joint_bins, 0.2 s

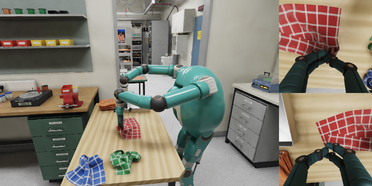R joints 91 48 -80 84 93 -81 -33, 522 -144 126, 0 1 -100, 6 100 1, 0, tips 0 0 140, 12 8 146, -12 -3 142. L joints 81 33 -62 68 -104 90 137, 563 101 95, 3 -1 -100, 3 100 -1, 0, tips 0 5 142, 12 -6 144, -12 -6 144. Torso joints 482. Base. Camera 526 1110 668, -10 -94 -32, -99 11 -2

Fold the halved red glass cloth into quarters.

122 133 127 144 123 134 149 34 128 125 128 128 130 128 128 131 128 125 121 125 112 122 117 118 0 128 128 128 128 128 128 128 128 128 128 128 128 128
